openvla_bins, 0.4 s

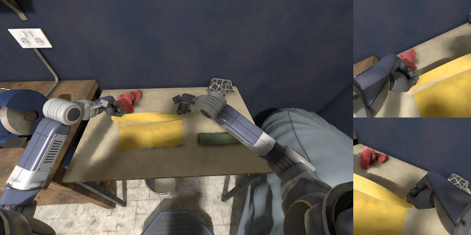R 13 -29 650, -37 51 77, -5 -84 53, 0, tips 13 40 125, 20 49 125, 4 48 126, -13 47 121, -28 49 109. L -253 -16 626, 29 49 82, 6 85 -53, 0, tips 15 -43 124, 23 -47 125, 4 -48 126, -13 -47 122, -28 -49 109. Base. Head -3 50. Camera 1403, 0 -64 -77

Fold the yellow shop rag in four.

131 167 130 163 130 126 0 128 128 128 128 128 128 128 128 128 128 128 128 128 128 128 129 171 130 162 120 132 0 128 128 128 128 128 128 128 128 128 128 128 128 128 128 128 128 128 128 128 128
